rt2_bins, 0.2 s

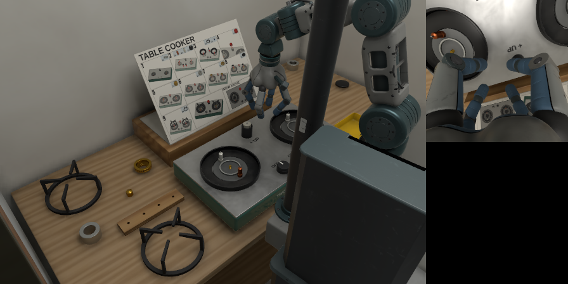R 202 440 172, 0 1 -100, -29 96 1, 54, tips 0 -36 157, 36 0 157, 0 37 157, -36 0 157. Base. Camera -613 -91 832, 56 52 -64, 67 -74 -2

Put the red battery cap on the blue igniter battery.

0 165 107 129 127 127 137 167 128 128 128 128 128 128 128 128 128 128 128 128 128 128 128
